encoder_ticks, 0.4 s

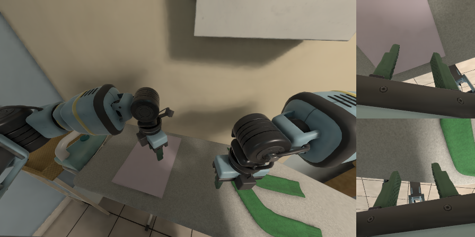R joints 129 40 -106 137 -82 77 -91, 313 -141 1013, 0 0 -100, 9 -100 0, 51. L joints 105 30 -83 112 89 -96 31, 418 95 1012, 0 0 -100, -78 -63 0, 52. Torso joints 464. Base. Head 2 40. Camera 162 3 1392, 76 2 -65, 3 -100 0
3510,2503,839,3606,1113,2921,1012,51,3247,2388,1107,3322,3063,952,2397,52,464,0,0,2048,2068,2505

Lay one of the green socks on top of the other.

3511,2503,840,3608,1114,2921,1014,51,3247,2389,1107,3326,3063,952,2399,52,464,-8,-65,1977,2068,2505
